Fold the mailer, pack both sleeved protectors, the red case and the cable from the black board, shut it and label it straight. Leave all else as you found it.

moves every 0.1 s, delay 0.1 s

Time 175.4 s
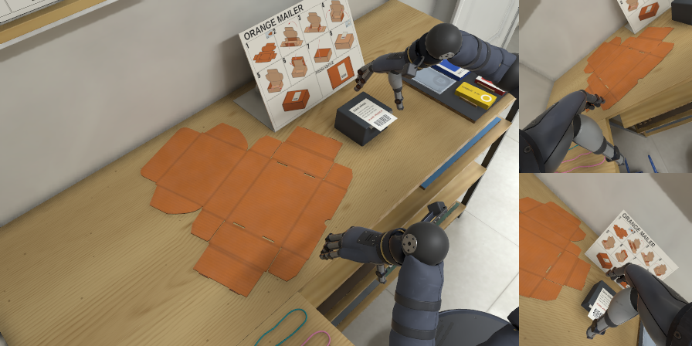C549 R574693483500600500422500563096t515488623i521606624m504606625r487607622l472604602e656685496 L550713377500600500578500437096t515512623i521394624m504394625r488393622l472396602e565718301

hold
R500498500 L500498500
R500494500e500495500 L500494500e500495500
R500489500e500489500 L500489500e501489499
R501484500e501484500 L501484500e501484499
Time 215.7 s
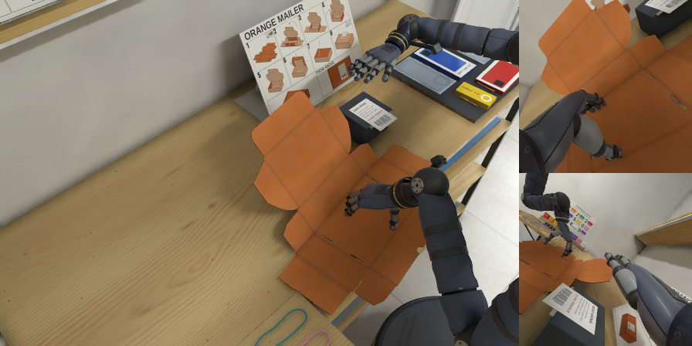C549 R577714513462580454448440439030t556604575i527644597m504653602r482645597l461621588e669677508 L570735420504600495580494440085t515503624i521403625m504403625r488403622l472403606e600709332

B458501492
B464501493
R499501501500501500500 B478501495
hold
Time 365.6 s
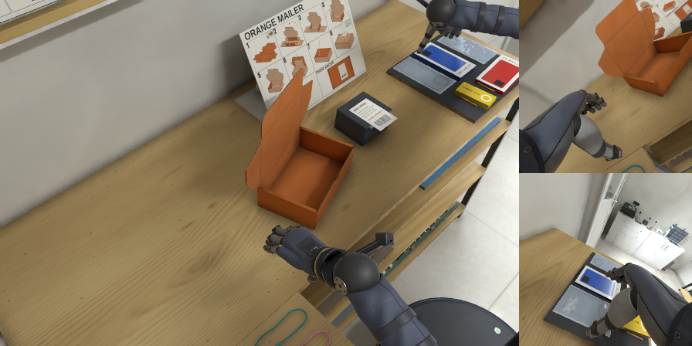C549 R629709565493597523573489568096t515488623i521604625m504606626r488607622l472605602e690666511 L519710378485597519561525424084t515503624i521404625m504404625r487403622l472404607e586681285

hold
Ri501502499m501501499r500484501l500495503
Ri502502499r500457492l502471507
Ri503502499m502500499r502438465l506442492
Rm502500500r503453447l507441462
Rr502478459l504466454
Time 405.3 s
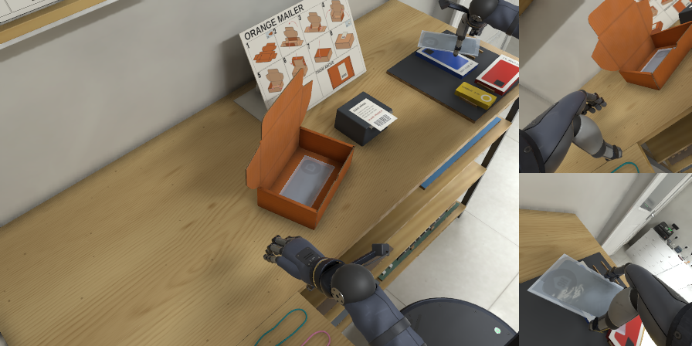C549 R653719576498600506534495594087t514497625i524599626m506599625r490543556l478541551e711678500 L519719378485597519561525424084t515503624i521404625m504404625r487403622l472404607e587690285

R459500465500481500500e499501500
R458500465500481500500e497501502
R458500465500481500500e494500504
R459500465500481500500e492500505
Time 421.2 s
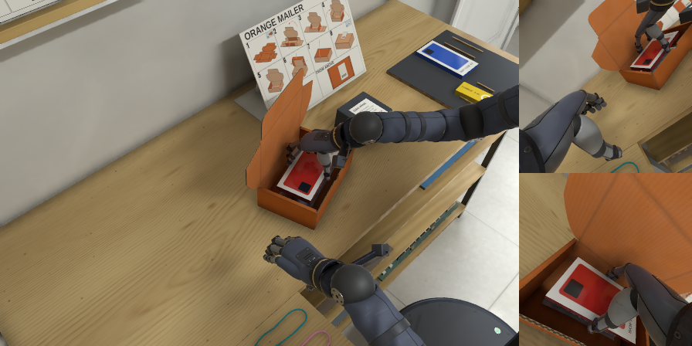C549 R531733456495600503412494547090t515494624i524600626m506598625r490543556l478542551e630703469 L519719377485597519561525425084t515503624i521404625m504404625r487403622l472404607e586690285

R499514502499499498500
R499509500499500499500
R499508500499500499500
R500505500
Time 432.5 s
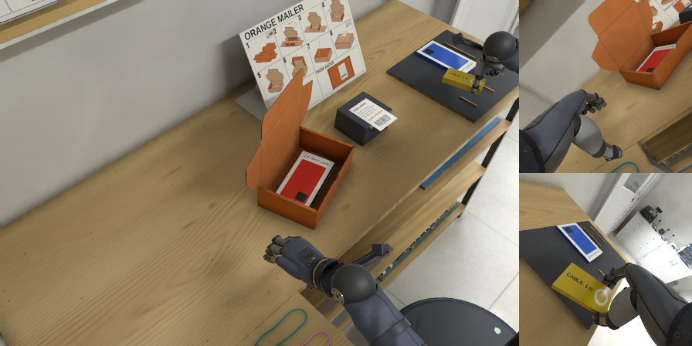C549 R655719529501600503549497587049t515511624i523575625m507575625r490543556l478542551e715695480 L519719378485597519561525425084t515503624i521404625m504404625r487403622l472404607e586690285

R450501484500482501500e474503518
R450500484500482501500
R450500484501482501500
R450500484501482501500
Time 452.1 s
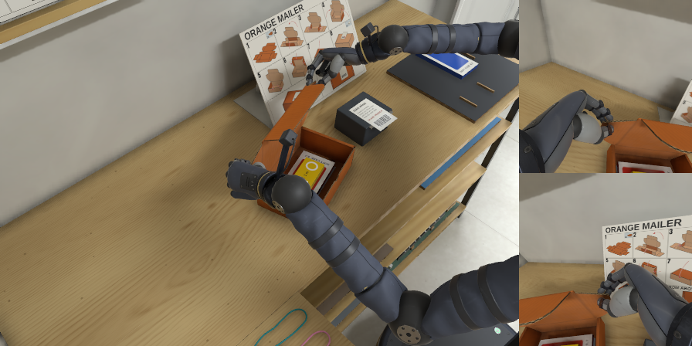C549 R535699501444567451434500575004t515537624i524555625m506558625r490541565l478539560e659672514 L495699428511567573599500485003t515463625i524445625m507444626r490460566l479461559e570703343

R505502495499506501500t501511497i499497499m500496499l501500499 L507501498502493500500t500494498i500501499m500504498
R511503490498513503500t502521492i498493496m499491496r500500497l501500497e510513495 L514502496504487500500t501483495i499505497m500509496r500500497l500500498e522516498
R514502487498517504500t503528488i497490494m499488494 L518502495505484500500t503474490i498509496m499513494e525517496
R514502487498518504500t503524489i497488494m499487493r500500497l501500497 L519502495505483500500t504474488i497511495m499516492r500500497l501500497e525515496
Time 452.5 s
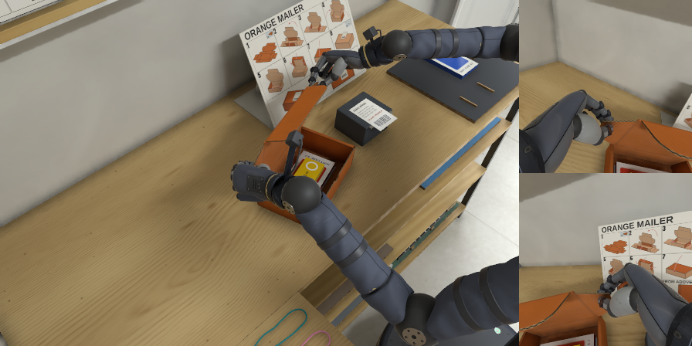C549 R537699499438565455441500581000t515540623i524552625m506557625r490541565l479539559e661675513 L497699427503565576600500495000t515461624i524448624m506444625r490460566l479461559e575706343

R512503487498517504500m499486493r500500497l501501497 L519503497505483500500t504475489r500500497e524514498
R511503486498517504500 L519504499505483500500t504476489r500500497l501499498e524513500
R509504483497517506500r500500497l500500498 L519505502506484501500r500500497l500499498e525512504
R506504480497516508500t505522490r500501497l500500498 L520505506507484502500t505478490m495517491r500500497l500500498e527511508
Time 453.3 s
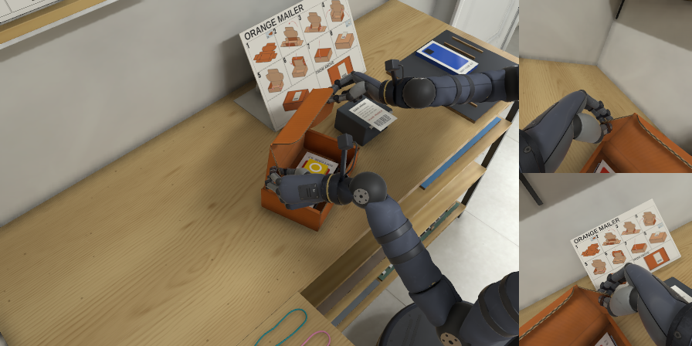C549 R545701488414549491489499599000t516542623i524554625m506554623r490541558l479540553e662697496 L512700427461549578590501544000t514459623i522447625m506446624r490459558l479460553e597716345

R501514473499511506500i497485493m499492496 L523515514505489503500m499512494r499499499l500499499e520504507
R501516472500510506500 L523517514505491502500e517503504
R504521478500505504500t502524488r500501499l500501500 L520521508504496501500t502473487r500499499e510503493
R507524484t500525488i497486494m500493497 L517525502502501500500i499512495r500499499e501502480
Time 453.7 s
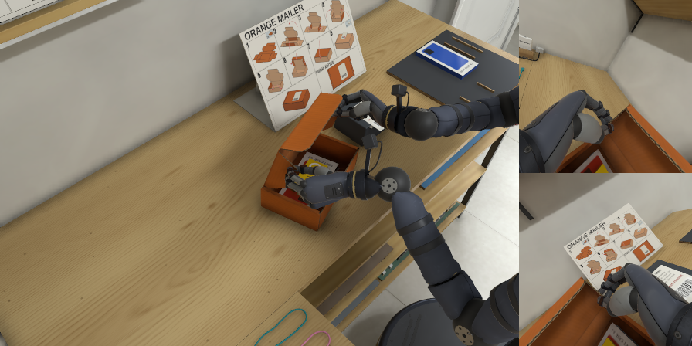C549 R548704479408540507508499600000t517540624i523555625m505553623r490542556l478541551e658707483 L521704430445539573580501560000t517461624i521447625m509446624r490458557l478458551e606718347

R508527487499496500500 L515528500e496501474
R507529489 L512530500500504499500e493499474
R507529493499496499500t499524489i497483493 L509529499500505499500t501474488m496515492e490498474
R507526496499496499500 L506526497e488496475
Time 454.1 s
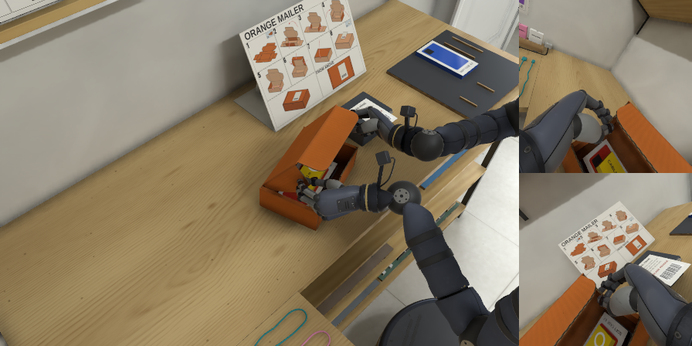C549 R553713475407537509509500600001t517541624i523558626m506555624r490543556l478542551e665710480 L527713427443536574579501561001t517460624i523444625m509445625r490457556l478458551e606719338

R504518497 L504517498499504498500e490497484
Ri497482493m500490495
R498504498500497498500 L501503503
Ri496484494
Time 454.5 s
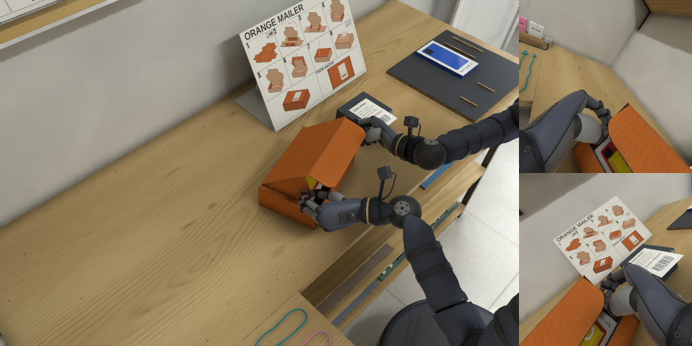C549 R555719474407536507508500600000t515541624i524557626m506555624r490543556l478542551e669710480 L528720425445536575581500559000t516461624i523445625m510445625r490457556l478458551e603718331

hold
Rt499521491i495486494m499493496 Lt502480492i499511496m496513494
Rt499516494i498488496m499495498 Lt501493498i500504499m498504498
Rt498512495i499490496m500497498 Lt500501500i500499500m501499500
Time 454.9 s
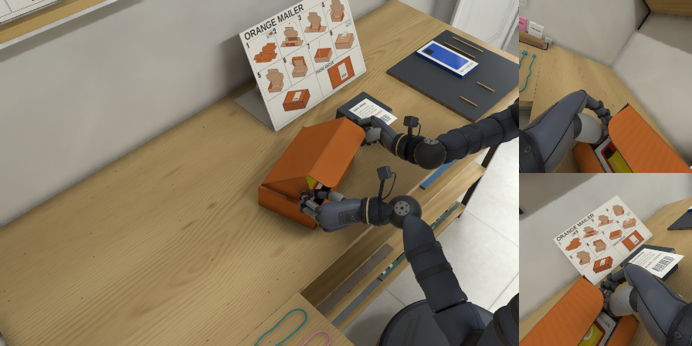C549 R555720474407537506507500600000t516540624i523557626m506555624r490543556l478542551e669710481 L528720425445537575581500559000t516461624i523445625m509445625r490457556l478458551e603718331

Rt498509496i499491497m500499499 Lt500502500i499498500m501497500
Rt497507497i498492497 Lt499503499i500497499m502495500
Rt497506498i498493498m500500501 Lt499503499i499497499m501495500
Rt498505499m500501501 Lt499511500i500489500m501488500r500500503l501502503
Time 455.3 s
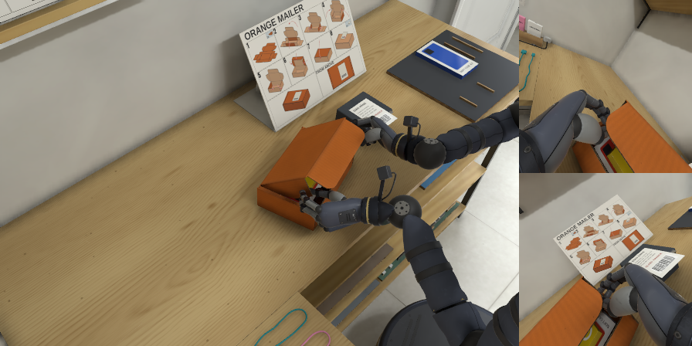C549 R555720474407537506506500600001t515540624i525557626m506555624r490543556l478542551e669710481 L529720426446537576581500558006t516464624i523441625m509443625r490457556l478458551e603718331

Ri498494498 Lt499515501i500484500m499487500r500501504l500501503
Rt498505498r500500501 Li500483499m497488500r500502507l500502505
Rt499504498m500499499 Li499487499l500501503
Ri499495498l501500501 Li500498500m498497500r500499503
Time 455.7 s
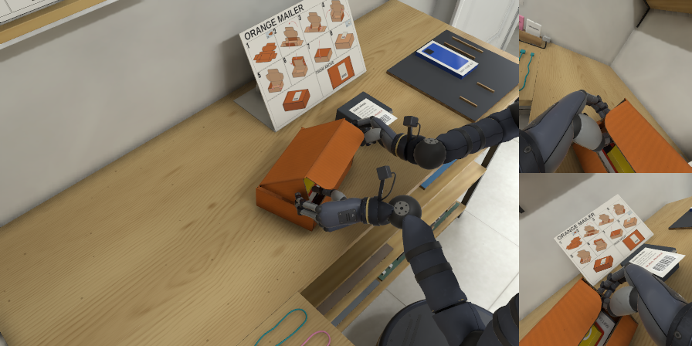C549 R555720474407537505506500600002t515539624i524556626m506556625r490543556l478542551e669710481 L529720426447537576582500558035t515477625i524425625m509429625r490459560l478460555e603718331

Rt499504499r500500501 Li500505501r500500502l501500502
Lr500500502
Rl500499501 L500500499i500504500m500501500
Rr500499501 Lr500501501l500500502
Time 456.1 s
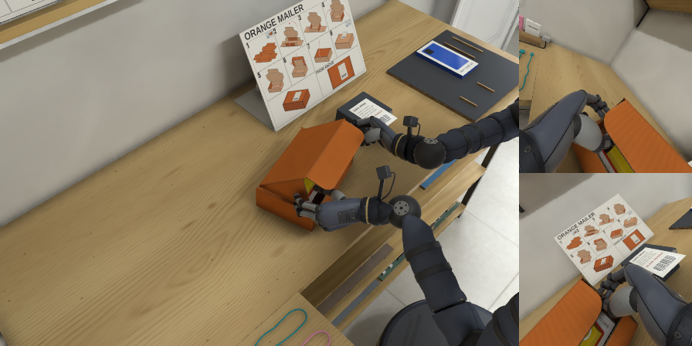C549 R555720474407537505506500600002t514538624i524556625m506555624r490543557l479542552e669710481 L529720426447538576582500558039t515480625i523425625m507426625r490459565l479460558e603718331

Lr500501501
Ri499495499 L500500499
hold
L501500498
L509501493
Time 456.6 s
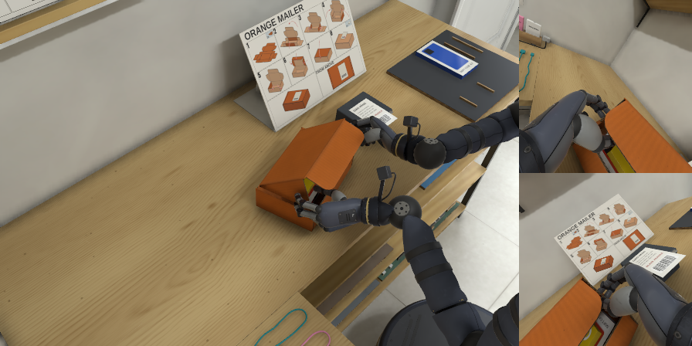C549 R555720474407537505506500600002t514538624i524556626m506555624r490542558l478541553e669710481 L529720426447538576582500558038t515480625i523427625m507427625r490460566l478460560e603718331

L517501486
L519499481498502501500
L515495479496504501500e503495473
L502489481492507501500e487491473
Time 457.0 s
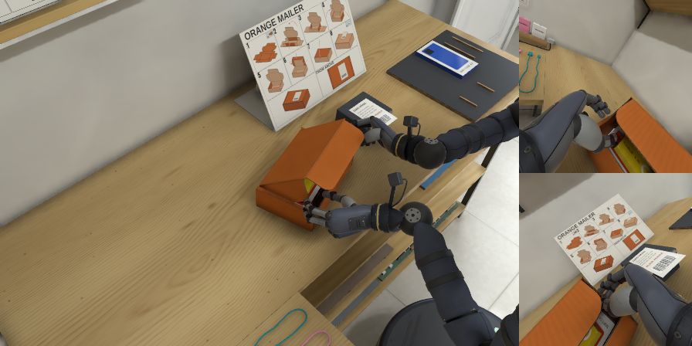C549 R555720474407537505505500600003t514538624i524556626m506555624r490542558l478541553e669710481 L535720421447538576582501557038t515480625i523427625m507427625r490460566l478460560e607718325

L490484484487510501500e473487476
L484481486486511501500e466484477
L483481488486511501500
L485481491485512501500
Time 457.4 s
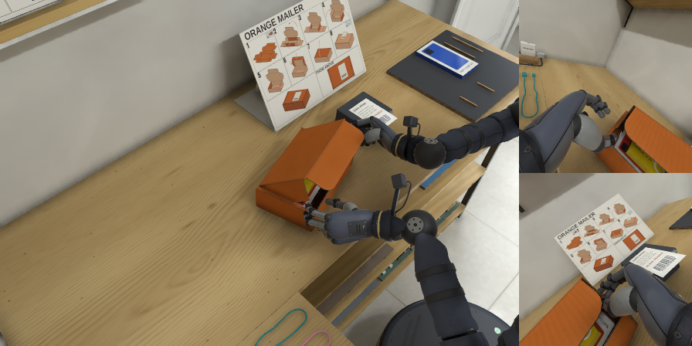C549 R555720474407537505505500600003t514538624i524556626m506555624r490542558l478541553e669709481 L533714413457550575589510544038t515480625i523427625m507427625r490460566l478460560e598713313

Rt500504498 L486482495485512501500
L487483501486511501500
L489485507486511501500
L492486513485512501500
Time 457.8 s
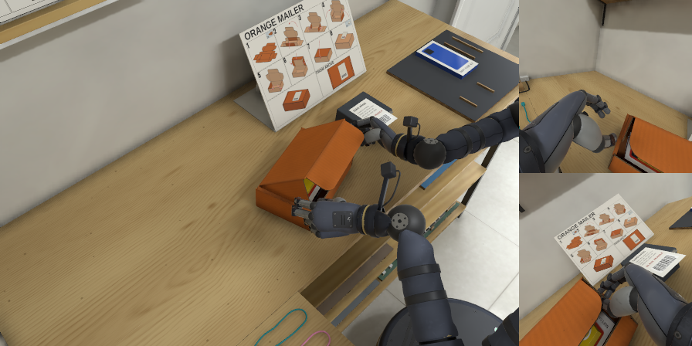C549 R555720474407537505505500600003t515538624i524556626m506555624r490542558l478541553e669710481 L528707411468566569595520525038t515480625i523427625m507427625r490460566l478460560e583705308

L493487516485512501500
L493486519486512501500e469482518
L493487520486511501500e470481521
L493487520486511501500
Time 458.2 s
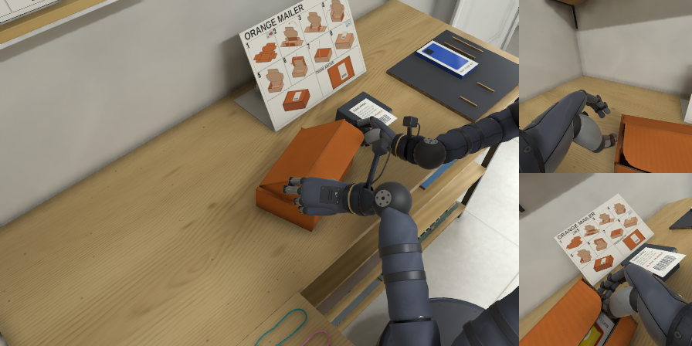C549 R555720474407537505505500600003t515538624i524556626m506555624r490542558l478541553e669709481 L525701417479579557597524503038t515480625i523427625m507427625r490460566l478460560e570697314

L494487520486512501500
L495487521485512501500
L495488521485511501500
L497492524486511501500
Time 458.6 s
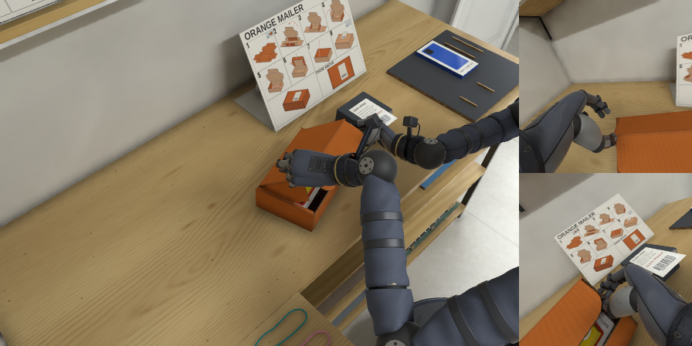C549 R555720474407537505505500600003t515538624i524556626m506555624r490542558l478541553e669709481 L522696425486590541595524480038t515480625i523427625m507427625r490460566l478460560e558689325

L499496528486512501500
L504504535486512501500
L509511541486511501500
L511515544486511502500
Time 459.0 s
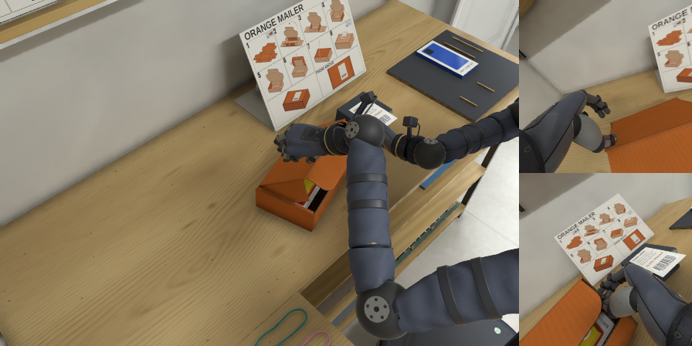C549 R555720474407537505505500600003t515538624i524556626m506555624r490542558l478541553e669709481 L522695437491597523590518459038t515480625i523427625m507427625r490460566l478460560e552682340

L511515542487511502500e501487544
L508513526492507501500e501492526
L504509507
L501508498
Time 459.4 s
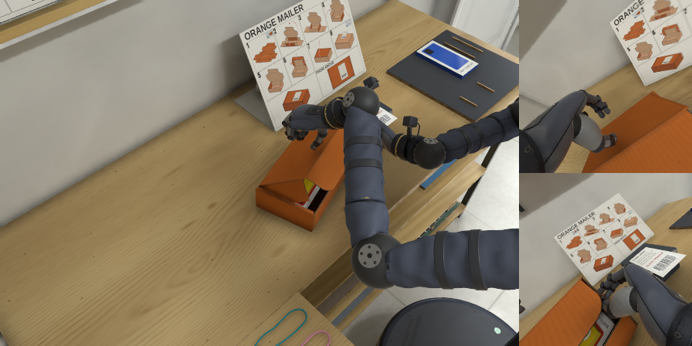C549 R555720474407537505505500600003t515537624i524556626m506555624r490542558l478541553e669709481 L527702453491599505582510444038t515480625i523427625m507427625r490460566l478460560e552678358

L500507498
L500505499
hold
hold
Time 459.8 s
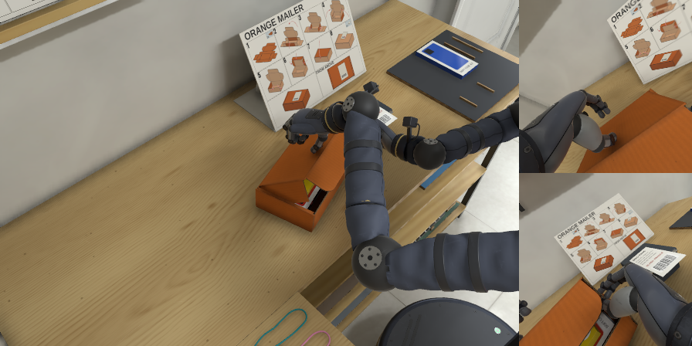C549 R555720474407538505505500600003t515537624i524556626m506555624r490542558l478541553e669710481 L527704453491599506582511444037t515478625i523427625m507427625r490460566l478460560e552679357

Lt500502499
hold
R500500500 Lt500503500
L500501500
L500501500
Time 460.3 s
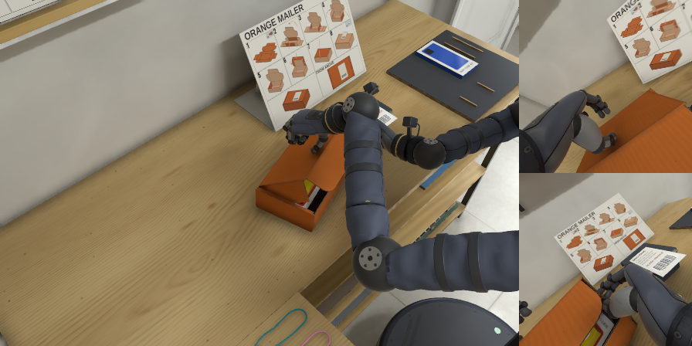C549 R555720474407538505505500600003t515537624i524555626m506555624r490542558l478541553e669710481 L527705453491599506582511444037t515479624i523427625m507427625r490460566l478460560e553679357

Lt500503500
Lt500503500
Lt500504501
hold
Rt500502500i499498499
Rt501500500i500501500
Rt500499500i500502500m500502500
Rt500498499i500503500m500503500
Rt500496500i500504500m500505500
Rt500492500i500510500m500509501r500500502l500500502
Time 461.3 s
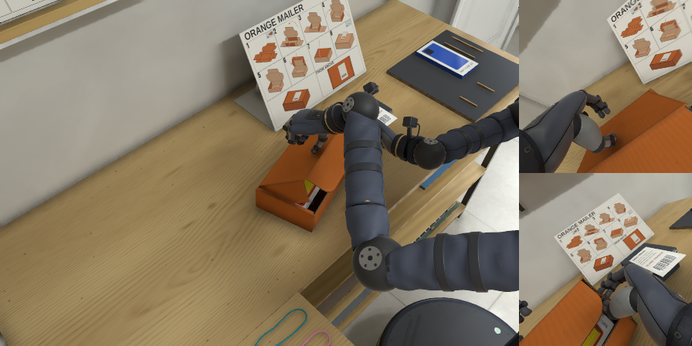C549 R555720474407538505505500600007t515535624i524558626m506557624r490542558l478541553e669710481 L527705453491599506582511444038t515479624i523427625m507427625r490460566l478460560e553679357

Rt500484500i500516500m500516501l501498503
Rt500479500i500518500m500520501l501498503
Ri500515500m500516501r500500502l501499503 Lt500504500
Rt500491500
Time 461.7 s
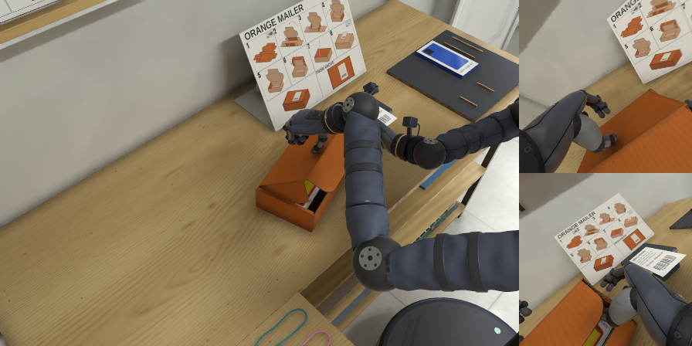C549 R555720474407538505505500600044t515517624i524576626m506576625r490542560l479539556e669710481 L527705453491599506582511444038t515479624i523427625m507427625r490460566l478460560e553679357

Rr500500502l500500502
Rr500500502l500500502 Lt500504501
Rr500500502
Rr500500502
Rl500500501
Rr500499501
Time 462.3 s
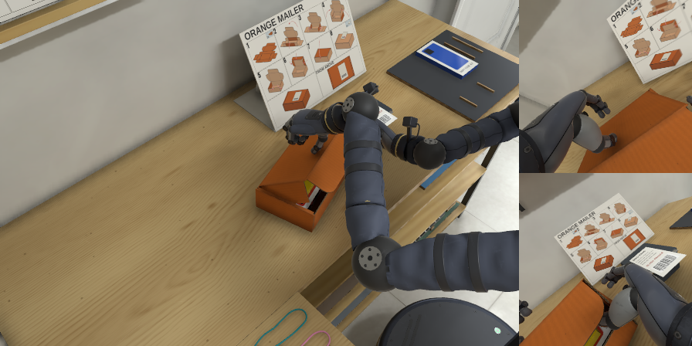C549 R555720474407538505505500600055t515511624i524581626m506581626r490542564l479539559e669710481 L527705453491599506582511444038t515480625i523427625m507427625r490460566l478460560e553679357

R501499500r500499501
hold
R508500497r500499501 Lt500503500
R519501492
R527502489502499499500
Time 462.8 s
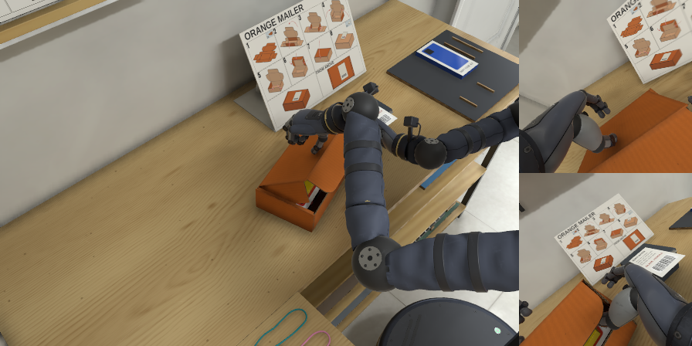C549 R556720473407538505505500600055t515511624i524581626m506581626r490540566l478539560e670710481 L527705453491599506582511444039t515480625i523427625m507427625r490460566l478460560e553679357

R528501487505497496500
R522501487508494493500e515494508 Lt499502500
R514501489511493491500e507492511
R509501490512492490500
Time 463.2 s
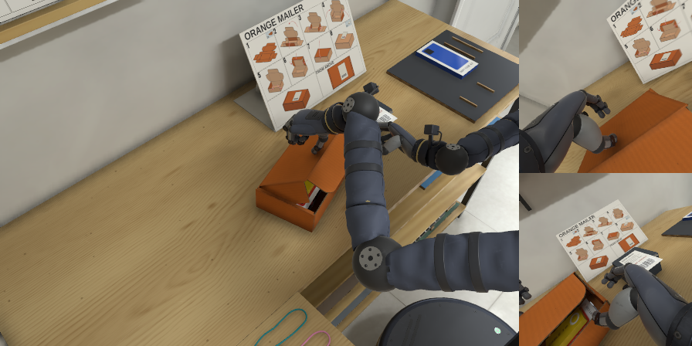C549 R568721468410543503500493600055t515511624i524581626m506581626r490540566l478539560e679708482 L527705453491599506582511444039t515481625i523427625m507427625r490460566l478460560e553679357

R507501491512491490500 Lt500501500
R506501491512492490500
R506501491513492490500
R506500491513491490500 L501501500
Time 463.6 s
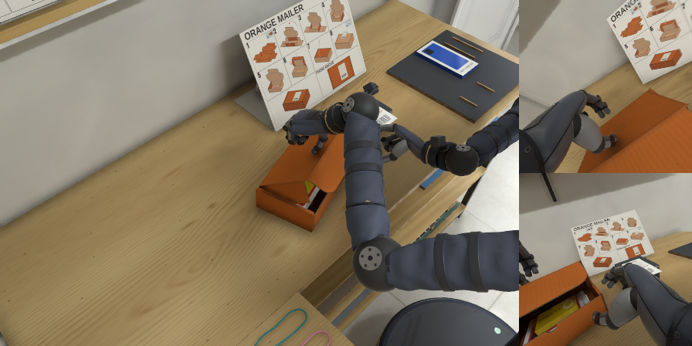C549 R571722464417556502486476596055t515511624i524581626m506581626r490540566l478539560e680706486 L527705453491599506582511444039t515481624i523427625m507427625r490460566l478460560e553679357

R507501490512491489500e498494509 L502503499
R507501490512492489500e496495508 L503505498t500501500
R506501490512492490500 L503505498t500501500
R506501490512492490500 L503505498
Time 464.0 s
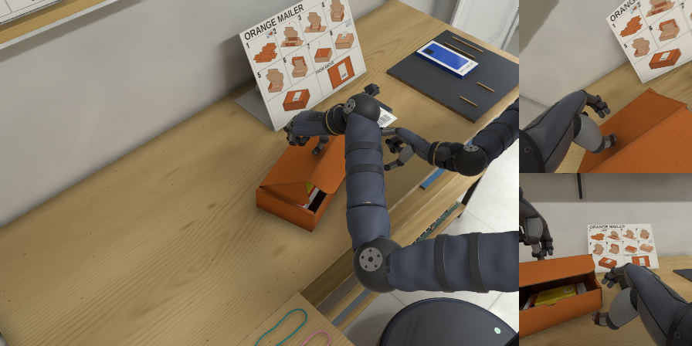C549 R575723460426568503469461587055t515511624i524581626m506581626r490540566l478539560e679704489 L528706452491599506582511444038t515480624i523427625m507427625r490460566l478460560e553680357

R506500490512491490500 L503505498
R506501491512491490500 L503505498
R507501491512492489500 L503505498
R506501490513492489500e492498504 L502504499
